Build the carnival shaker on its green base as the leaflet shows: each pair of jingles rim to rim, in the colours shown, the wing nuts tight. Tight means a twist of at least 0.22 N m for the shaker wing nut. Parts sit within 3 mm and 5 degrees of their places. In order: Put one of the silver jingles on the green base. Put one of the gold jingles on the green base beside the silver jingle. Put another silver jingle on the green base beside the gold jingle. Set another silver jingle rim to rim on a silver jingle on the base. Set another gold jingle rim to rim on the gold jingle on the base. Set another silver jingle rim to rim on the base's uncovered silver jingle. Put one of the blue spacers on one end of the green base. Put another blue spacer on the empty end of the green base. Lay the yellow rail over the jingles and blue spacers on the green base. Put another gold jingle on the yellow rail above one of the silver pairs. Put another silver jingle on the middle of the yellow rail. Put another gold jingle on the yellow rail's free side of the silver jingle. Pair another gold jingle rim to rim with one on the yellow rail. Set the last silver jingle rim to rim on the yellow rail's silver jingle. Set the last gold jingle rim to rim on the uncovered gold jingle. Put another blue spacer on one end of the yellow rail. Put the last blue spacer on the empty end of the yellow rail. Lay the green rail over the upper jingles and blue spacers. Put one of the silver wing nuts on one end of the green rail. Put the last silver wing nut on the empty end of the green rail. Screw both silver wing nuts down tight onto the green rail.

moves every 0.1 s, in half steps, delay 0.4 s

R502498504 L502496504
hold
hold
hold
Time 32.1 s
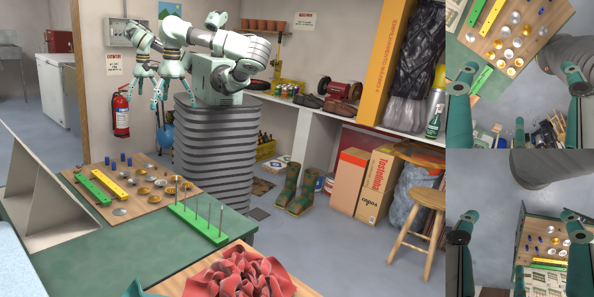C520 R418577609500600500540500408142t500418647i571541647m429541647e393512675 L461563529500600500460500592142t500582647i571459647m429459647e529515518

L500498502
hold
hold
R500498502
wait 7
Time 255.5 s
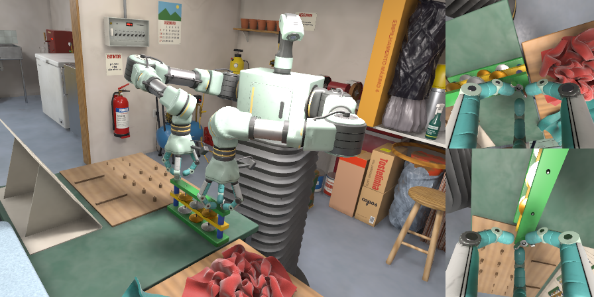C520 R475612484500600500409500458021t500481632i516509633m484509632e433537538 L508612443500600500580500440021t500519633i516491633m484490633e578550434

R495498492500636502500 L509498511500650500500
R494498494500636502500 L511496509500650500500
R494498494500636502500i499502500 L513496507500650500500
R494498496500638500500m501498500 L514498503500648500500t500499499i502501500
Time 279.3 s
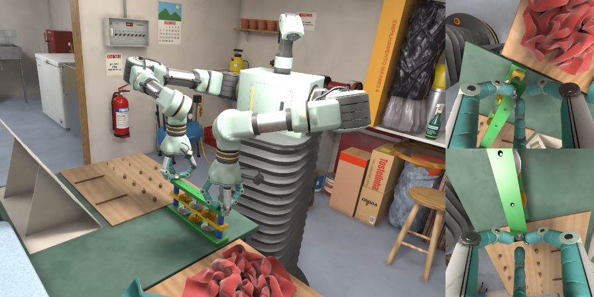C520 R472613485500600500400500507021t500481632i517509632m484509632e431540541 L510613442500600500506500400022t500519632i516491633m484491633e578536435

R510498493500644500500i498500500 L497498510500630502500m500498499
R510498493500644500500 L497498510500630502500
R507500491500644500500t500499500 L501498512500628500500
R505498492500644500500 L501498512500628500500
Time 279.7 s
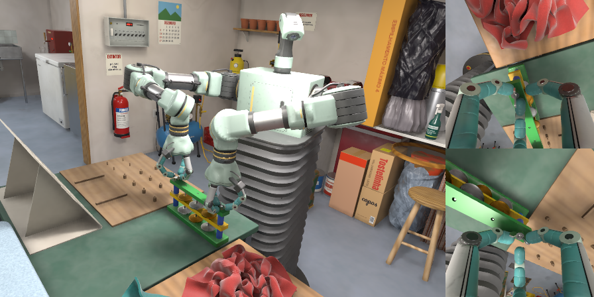C520 R474613485500600500430500572021t500482632i517510632m484509632e430546540 L508613442500600500444500417022t500519632i516490633m484492633e575534436

R501500490500644502500i498499499 L503496512500628500500m501498501
R499498490500644500500 L505496512500628500500
R497498490500644500500 L507496512500628500500m501498501
R495498492500644500500t500499501 L509498509500630500500
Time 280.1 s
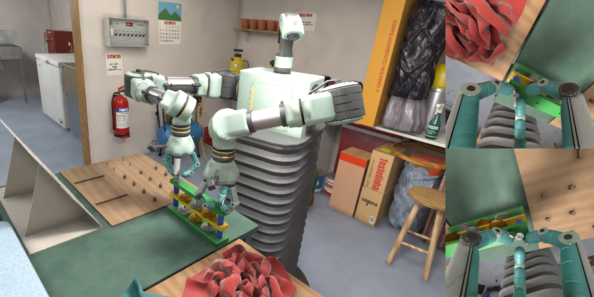C520 R475613484500600500506500600021t500482633i516510633m484509632e431551538 L507613443500600500403500477022t500519632i516490633m483491632e574532437

R494498494500644500500 L511498507500630500500
R492498497500644502500e508548495 L512498505500630500500m500498500
R492498499500644500500i499499499e508548497 L512498505500628500500
R494498500500620500500 L510498503500606500500
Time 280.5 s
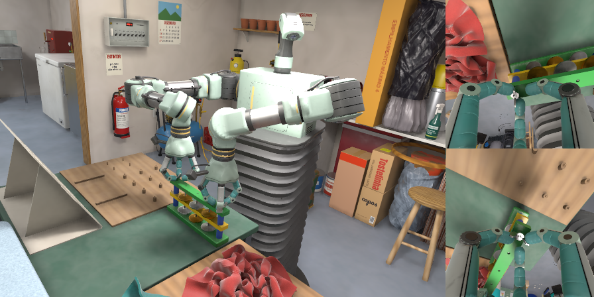C520 R475613482500600500584500554021t500481632i516509633m484509632e432557537 L508613445500600500418500557022t500519632i517490633m484491633e574530438

R496498500500574500500 L506496502500566500500i499501499
hold
hold
L502498502
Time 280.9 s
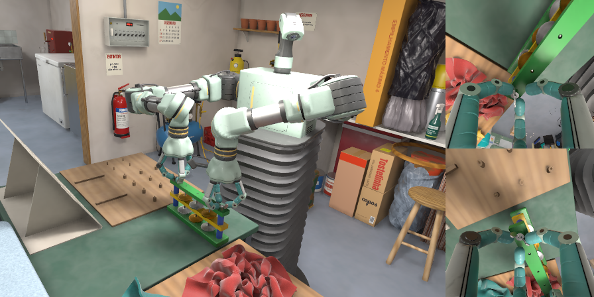C520 R473613481500600500596500474021t500481633i516509633m484509632e433565537 L509613446500600500479500598022t500519632i517490633m484491632e574529438

R502498502500500500500i500500499
R502496502500492500500 L502496502500492500500i499502499
R506486502500454500500t500501500 L498484502500454500500
R508474503500410500500i499500500 L494474500500410500500
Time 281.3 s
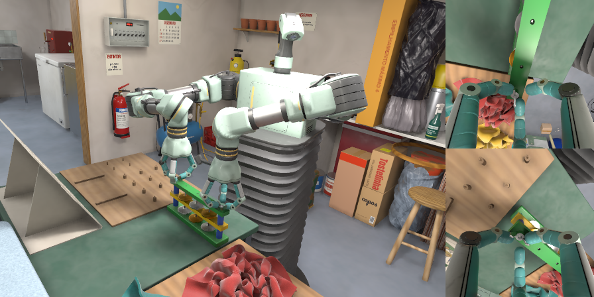C520 R473613481500600500583500444021t500481633i516509632m484509632e433567537 L510613446500600500508500600022t500519632i516490633m484491633e575528438

R510468505500376500500i500500501 L492468499500376502500
R511472507500362500500 L492474497500362500500i500499500m500501500
R511482509500358500500 L495482492500358500500i500499501
R507490512500358500500 L497492490500356500500
R503496514500358500500 L501498490500356500500
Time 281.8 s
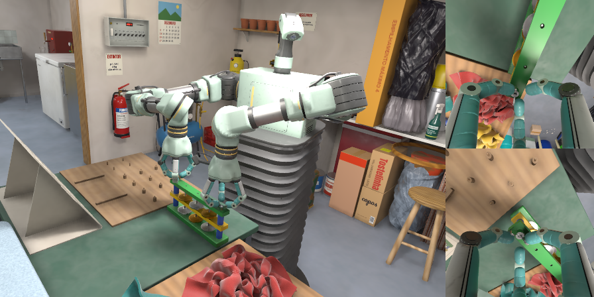C520 R473611481500600500593500463021t500481633i516509632m484509632e433564537 L509612446501600500487500599022t500519632i516492632m484489633e575528438

R499498514500358500500t500499500 L503498490500356500500
R497498512500358500500 L507498491500358500500e504506498
R493496511500358498500 L510496493498358500500
R490496507500358498500 L512496495498358500500
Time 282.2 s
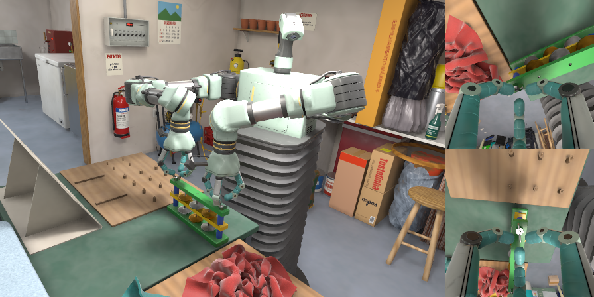C520 R475608482500600500591500542021t500482633i516509633m484509632e432555537 L508608445500600500419500559022t500519632i516491633m484490633e575528438

R490496505500358500500 L514496499500356500500
R490498501500358500500 L514498503500356500500
R492498497500358500500 L513500507500356500500
R493498492500358500500 L509498509500356500500
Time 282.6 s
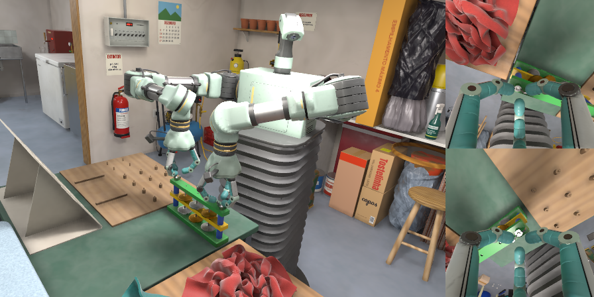C520 R474608484500600500531500595021t500481633i516509633m484509632e431549539 L508609443500600501402500480022t500519632i516491633m484490633e576529438

R497498490500358500500 L507498512500356500500
R499496490500358500500 L505498514500356500500
R503496490500358500500 L501498514500358500500
R507496491500356500500 L497496514500358500500
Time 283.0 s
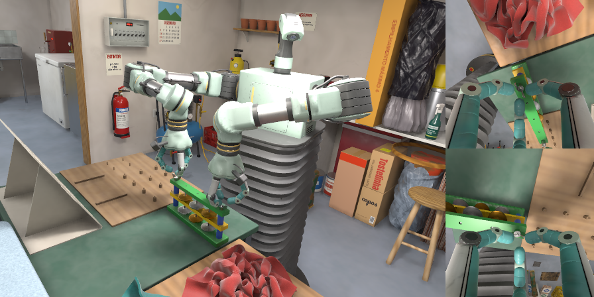C520 R472608484500600500460500592021t500481633i516509633m484509632e431543540 L510608443500600500440500420022t500519632i516491633m484490633e578530437

R509498491500356500500 L493498513500358500500
R512498495500358498500 L491498509500356500500
R512500499500366498500 L490502505500364500500
R510514501500404500500 L494514502500402500500
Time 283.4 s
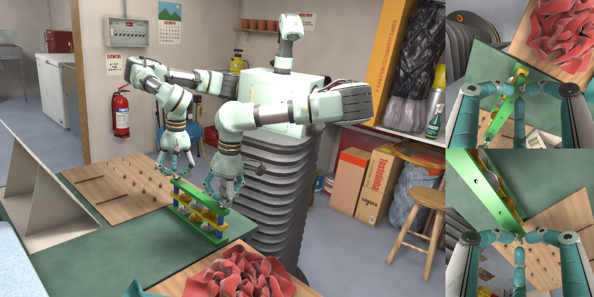C520 R471608482500600500406500533021t500481633i516509633m484509632e432538539 L511609445500600500519500402022t500519632i516491633m484490633e579532436

R506530502500452500500 L498530502500452500500
R500530502500516500500e496534494 L504528502500516500500
R496518500500562500500 L506518502500564500500
R494504502500592500500 L510504501500592500500
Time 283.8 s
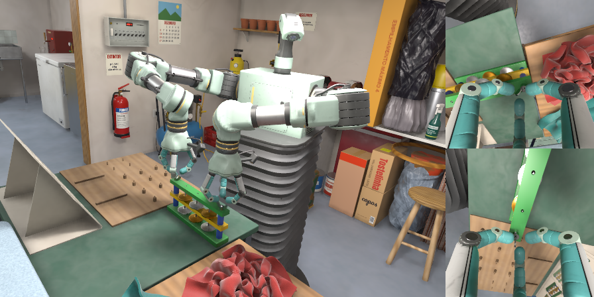C520 R473608481500600500417500445021t500481633i516509633m484509632e434534537 L509609446500600500590500457022t500519632i516491633m484490633e578535435

R494498502500602500500 L510500501500602500500
R494498504500604500500 L510496499500604500500
R494498504500604502500 L510498499500606500500
R494498506500604502500 L510498497500606500500
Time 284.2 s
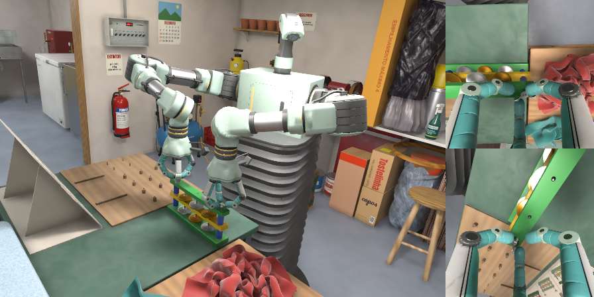C520 R473613481500600500425500434021t500481633i516509633m484509632e433538537 L509613446500600500595500469022t500519632i516491633m484490633e577538435

R494498506500604502500t500501499m498499501 L508498497500606500500
R497498508498604500500 L508498495500604500500
R497498508498604500500t500502499 L506498494500604500500
R499498510498604500500 L506496494500604500500t500499501e498486504
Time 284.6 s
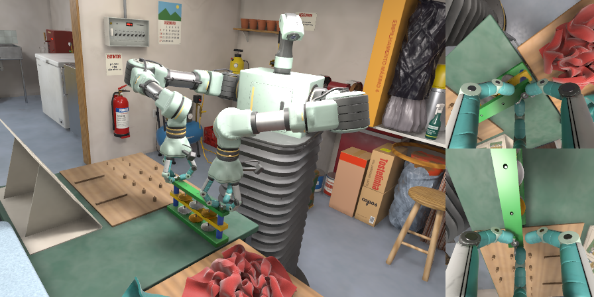C520 R472613481500600500400500493022t500480633i516509633m485510632e432541538 L511613446500600500556500417022t500519632i516491633m483490633e578536435

R499498510500604500500 L504496494500606500500
R501498510500604500500 L504498494500606500500m502501499
R501498510500604500500 L502498494500606500500
R503498510500604500500m498499500 L500498494500606500500
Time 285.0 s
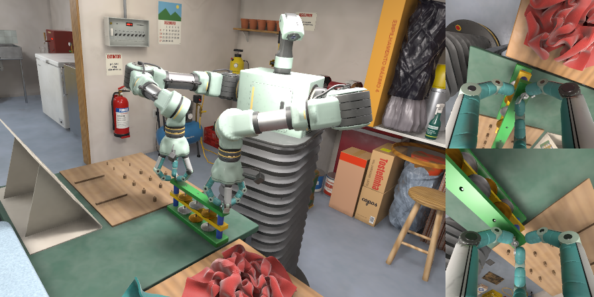C520 R471613482500600500410500544022t500481633i516509633m484510633e431544539 L511613445500600500506500400022t500519632i516491633m483490633e579534435

R503496510500600500500t500502499 L500498494500600500500t500500499m503500499
R505498508500572500500 L500498498500572500500
Lm504500499
R502498502
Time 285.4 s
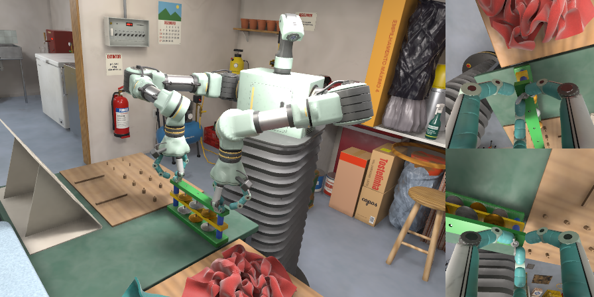C520 R471613483500600500451500587022t500481633i516509633m484510633e430548541 L512613444500600500448500414022t500518633i516491633m482491633e578532436

hold
Rm498498501
hold
R502496502500514500500 L500498500500516500500m504500498
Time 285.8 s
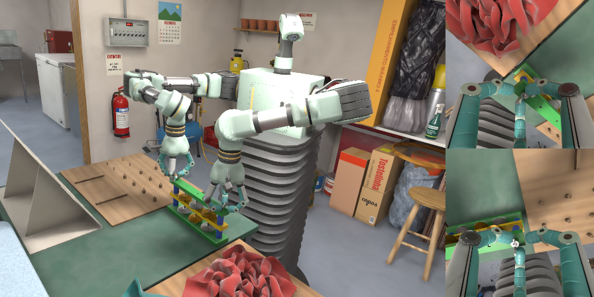C520 R471613484500600500502500600022t500481633i516509633m484510632e430551541 L511613443500600500412500453022t500519633i516491633m483491633e578531436

R504496504500540500500m498497500 L500498498500540500500
R504498506500564500500 L498498498500564500500
R506498506500578500500t500503499 L498496498500578502500
R506498506500582500500 L496498498500582502500
R506498504500582500500 L496498498500582500500
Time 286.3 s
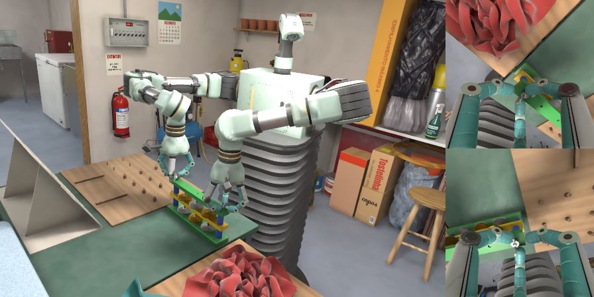C520 R471613484500600500504500600022t500481633i516509633m484510633e430551541 L511613443500600500411500455022t500519633i516491633m483491633e578531436

R508498503500582500500m497496500 L496498500500582500500m505499498
R508498503500582500500t500502498 L496496500500584500500
R508498503500582500500 L496496500500584500500
R508498501500582500500m497495500 L496498502500584500500
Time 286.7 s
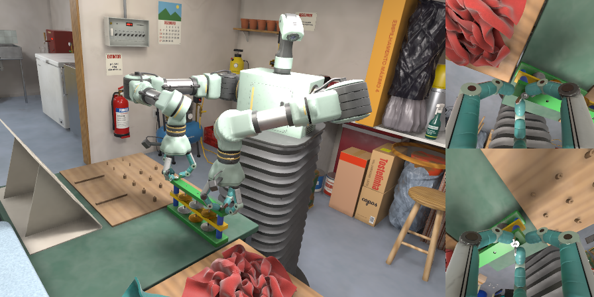C520 R472613485500600500543500590021t500481633i516509633m484510633e429554541 L511613442500600500400500493022t500519633i516491633m483491633e577531437

R508498501502582500500 L496498502500582500500
R508496501502582500500m496494500 L496498504500582500500
R506498500500568500500m495493500 L498498504500568500500
R504498500500544502500 L500498504500544500500m508499497
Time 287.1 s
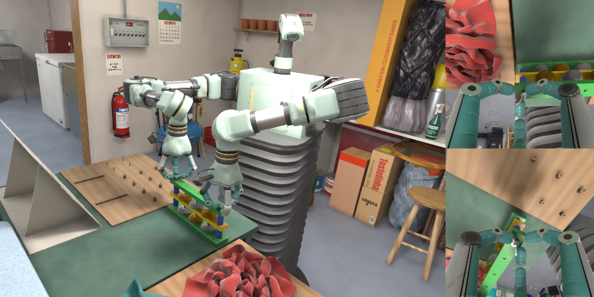C520 R472613485500600500575500566022t500481633i516509633m485511633e430557541 L510613442500600500406500534022t500519632i516491633m483491633e576530437

Rt500505498
Rm493492501 Lm509499497
R500498502500502500500 Lm510499497
Lt500501500m511499496
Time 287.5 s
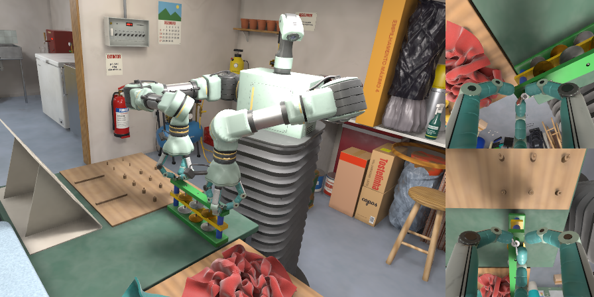C520 R474613485501600500598499520022t500480633i516509633m487512632e430561540 L508613442501600500435500576023t500518632i516491633m481491633e574530438

R500498502500496500500t500506498m492491501 L504498502500498502500
R498498502500474500500m491491501 L506498502500476502500m512499496
R496498504500446500500m491490501e498490502 L508498501500446500500m513499496
R494498502500412500500t500506497m491490501 L512498501500412500500
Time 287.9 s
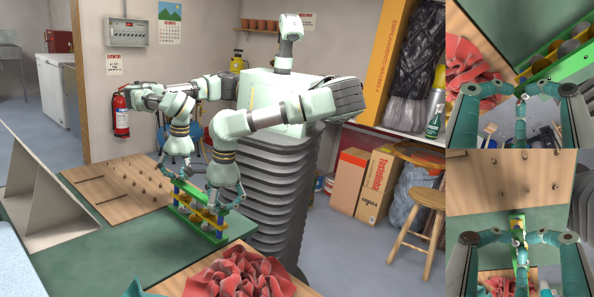C520 R474613485500600500599500512022t500480633i516509633m487512632e431561540 L508613442501600500441500581023t500518632i516491633m480491633e574530438

R492496501500390500500m492490500 L512496501500390500500m510500496
R490490499500380500500 L512490503500380500500t500501501e510498497
R492482499500382500500t500503498m495493500 L512482503500382500500m504500498
R496468498500402500500 L510468505498402500500m496501501
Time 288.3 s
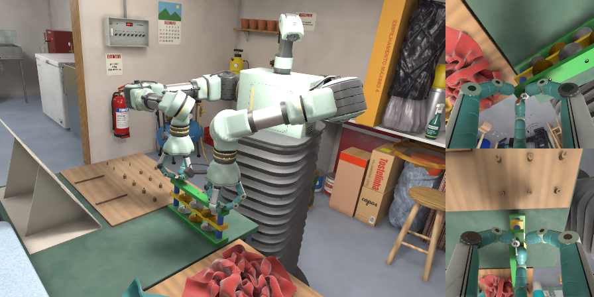C520 R474613486500600500597500525021t500481633i516509633m485511633e430560540 L509613442500600500432500573021t500519632i516491633m484490633e575530438

R498456500500428500500t500496500i503502500m497499499 L508456505498428500500t500503500i503498500m489499503
R500448500500460500500t500485502i510506500m492508499 L504444506500458500500t500511501i510494500m482495503
R502442504t500483503i512507501m493513501 L506436506t500513501i512493501m483493503
R503428514t500487502m496512501 L519416509500492500500
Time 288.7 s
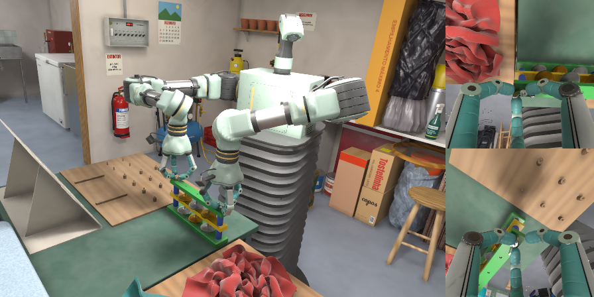C520 R472613485500600500568500573022t500485631i516509633m478503633e430555541 L510613442500600501403500525018t500519633i516491633m493490630e577530437

R506414526500496500500m500509501 L537400515500494500500
R507418534500486500500m502505500 L562398527500486500500
R507436540500474500500 L579412538500478500500
R507454544500464500500 L579436536500478500500
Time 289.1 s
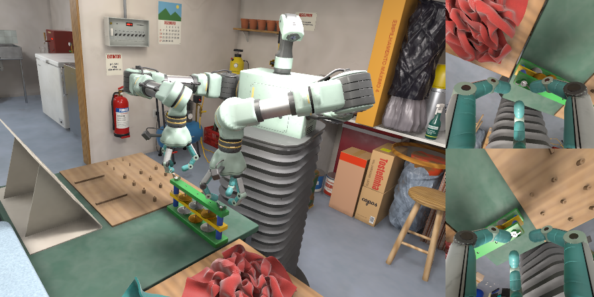C520 R471605485500600500534500594040t500473633i524514633m471507633e430547541 L511604442500600500401500484039t500529634i524486633m477486633e579525438

R507464546500458500500 L564458529500482500500
R508470552502458500500 L537476517
R506472556502458500500 L517490509
R508474560502460500500
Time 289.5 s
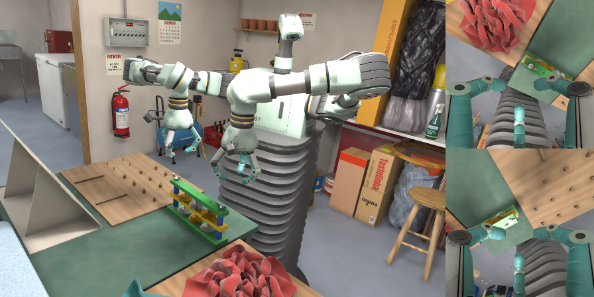C520 R472593489500600500529500596050t500467634i528516634m471516634e429539545 L517590445500600500402500479049t500533634i528484634m472483634e588515440

R506476558500462500500
R508480548500470500500 L502498502
R507486534500478500500
R505490520
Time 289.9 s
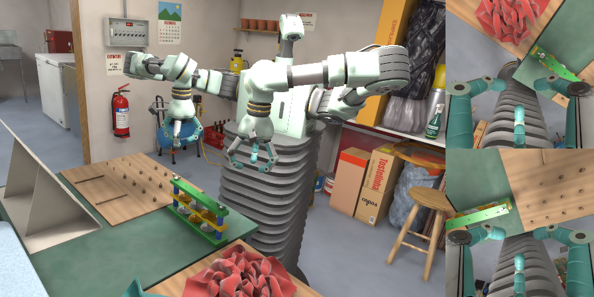C520 R473587498500600500503500600050t500467634i529516634m472516633e428535551 L527584450499600500405499469050t500533634i528484634m472483634e596512440

R503494508500494500500
R502496504
R502498502
hold
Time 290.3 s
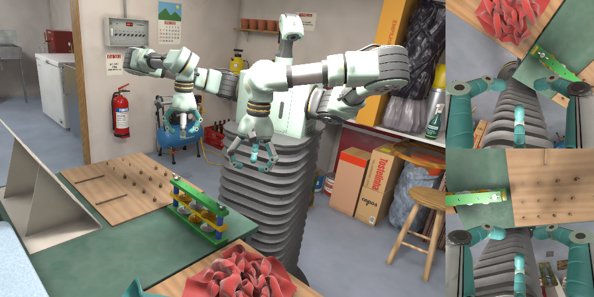C520 R474584506500600500484500599050t500467634i529516634m472516633e426533557 L527584450500600500405500469050t500533634i528484634m472483634e596512440

hold
hold
hold
hold
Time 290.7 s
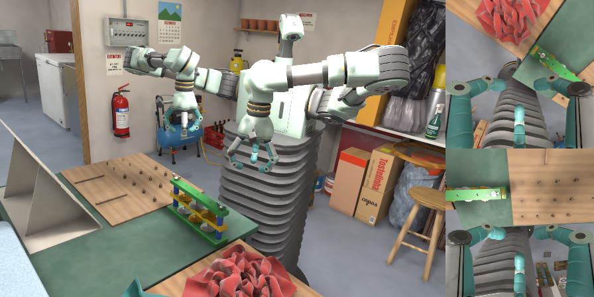C520 R474583507500600500481500598050t500467634i529516634m472516633e426532557 L527584450500600500405500469050t500533634i528484634m472483634e596512440

hold
hold
hold
hold
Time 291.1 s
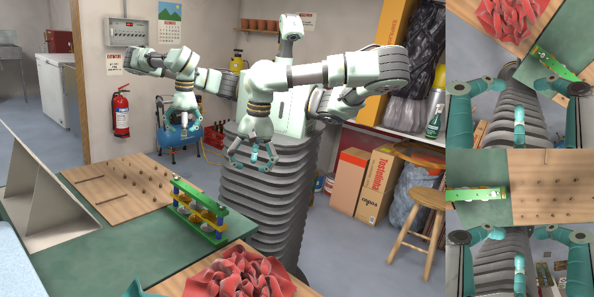C520 R474583507500600500481500598050t500467634i529516634m472516633e426532557 L527584450500600500405500469050t500533634i528484634m472483634e596512440

hold
hold
hold
hold
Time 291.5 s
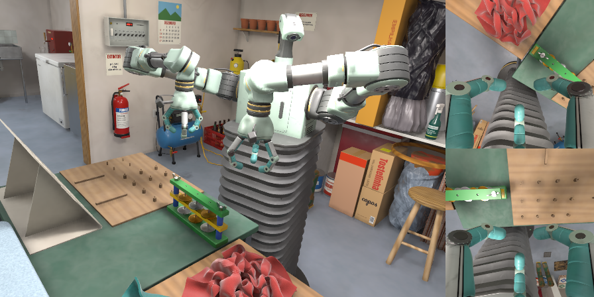C520 R474583507500600500481500598050t500467634i529516634m472516633e426532557 L527584450500600500405500469050t500533634i528484634m472483634e596512440

done
